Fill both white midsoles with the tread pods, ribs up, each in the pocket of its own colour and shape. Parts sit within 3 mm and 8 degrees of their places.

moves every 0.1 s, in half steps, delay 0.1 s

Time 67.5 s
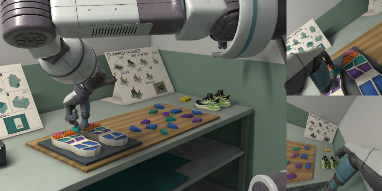C514 R595557682500600500469500595119t521486652i530630654m506630655e707548634 L435621587500600500574500433006t524461633i527425636m509445579e436515467

L488510491500494500500
hold
hold
L501498502498500501500
hold
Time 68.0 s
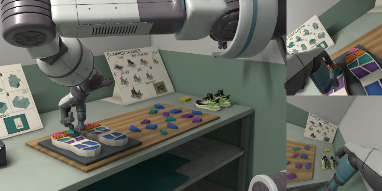C514 R595557682500600500469500595119t521486652i530630654m506630655e707548634 L434622586500600500576500435006t524461633i527425636m509445579e436515467

hold
L500510500500498500500
L500516500500496500500
L502520499
L500516500500498500500
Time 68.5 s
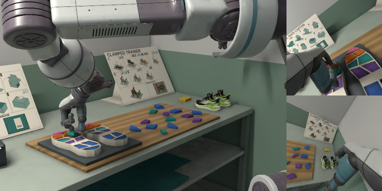C514 R595557682500600500469500595119t521486652i530630654m506630655e707548634 L434625586500600500577500437006t524461633i527425636m509445579e435517469

L500512500
L500506500t500496498i501504498m500499500
L500504500t500499499i500501499m500499500
Lt500501500i500499500m500501500
Lm500501500
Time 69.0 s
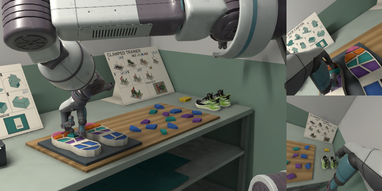C514 R595557682500600500469500595119t521486652i530630654m506630655e707548634 L434626586500600500578500437006t524462633i527425635m509444579e435518469

Lt500501500i500498500
Lt500502500
Lt500502500i499497500
Lt500501500i499497501
Li499497501
hold
Li499497501
hold
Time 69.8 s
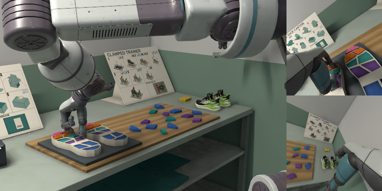C514 R595557682500600500469500595119t521486652i530630654m506630655e707548634 L434626586500600500578500437010t524464633i526421635m509445579e435518469

hold
L500490500
L501478502t500502500i499497501
L508470507500502500500t500505500i499494500m500501505
L519472516t500506500i499494499m500501508
L535484529500506500500m500500511
L551496544500508500500
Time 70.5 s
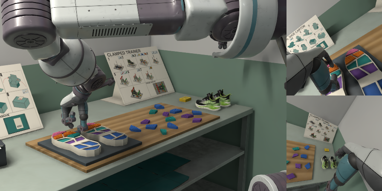C514 R595557682500600500469500595119t521486652i530630654m506630655e707548634 L437621588500600500577500436017t524469633i525415635m509446585e435517470

L570500560500510500500m500499506
L584500572500512500500
L591500577500514500500i500501500e493558573
L593500580500516500500e496558584
L594498582500516500500e499558588
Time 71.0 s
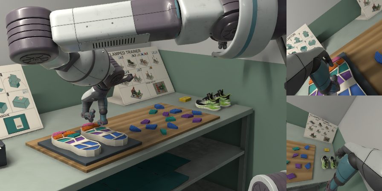C514 R595557682500600500469500595119t521486652i530630654m506630655e707548634 L457621605500600500570500428019t524470633i525414635m509445592e433531486

L598504579500514500500
L596500580500514500500
L596500580500514500500
L596506580500514500500e519554598
L595512579502516499500
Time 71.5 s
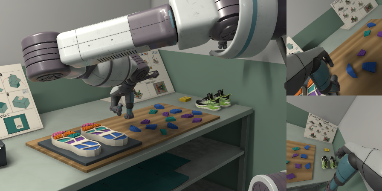C514 R595557682500600500469500595119t521486652i530630654m506630655e707548634 L482621626500600499560500420019t524470633i525414635m509445592e436548511

L594518582502516499500
L595526579500514500500
L596528580500514500500e543548600
L595524579503514500500e546540598
L590514575503514500500e546532588
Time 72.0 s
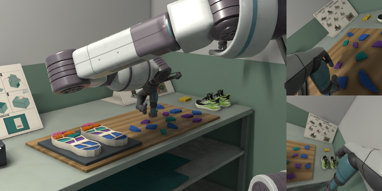C514 R595557682500600500469500595119t521486652i530630654m506630655e707548634 L507626647500600499548499413019t524470633i525414635m509445592e447560537

L582508566500514500500e546528578
L567500555502510499500e538518564
L553504543502508499500
L535510529
L523510520503504500500
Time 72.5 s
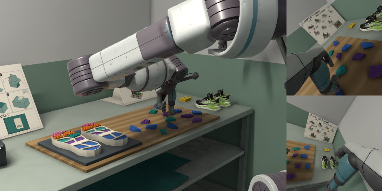C514 R595558682500600500469501595119t521486652i530630654m506630655e707548634 L525629662500600499540499408019t524470633i525414635m509445592e457566553

L512510509
hold
L499500498500500500500
hold
L500502500
L500512500
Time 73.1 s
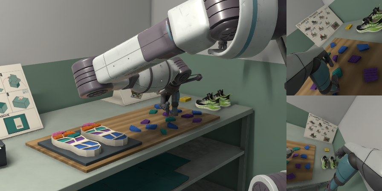C514 R595557682500600500469500595119t521486652i530630654m506630655e707548634 L527630664500600500539500408019t524470633i525414635m509445592e458567554

L500522500
L499524498
L498518501t500498500i500502500
L498510501t500495500i500505500
L500506500
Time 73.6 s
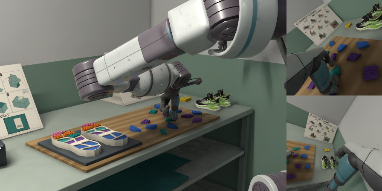C514 R595557682500600500469500595119t521486652i530630654m506630655e707548634 L527634664500600500539500408018t524469633i525415635m509445592e459569554

Li501505500
Lt500498500i501505500
Lt500503500i500501500
L500502500t500501499i500501499m500500499
Lt500499499i500502499m500500497
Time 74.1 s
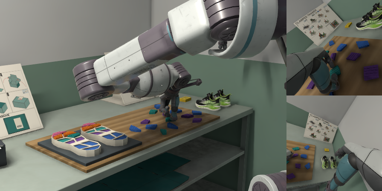C514 R595557682500600500469500595119t521486652i530630654m506630655e707548634 L527635664500600500539500408013t524467633i526421635m509445592e459569554

Li500502499m500501496
L500494500t500497499i500503499m500500496
L500484500i501504499m500500496
L495472496t501497499m500500496e490482500
L484464489500498500500i501505499m500500496
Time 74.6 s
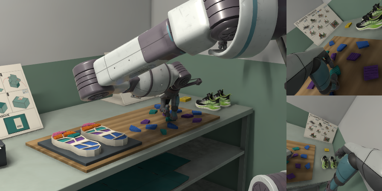C514 R595557682500600500469500595119t521486652i530630654m506630655e707548634 L527633664500600500539500408012t524465633i526421635m509445587e458568554

L467468477500494500500t500496499m500500496
L451484462499492498500t500495498i501506497m500500497
L432494446499488498500t500494498i501507497m500499497e460480437
L412494434500486500500e452470421
L400486425500484500500m500499497e447462407
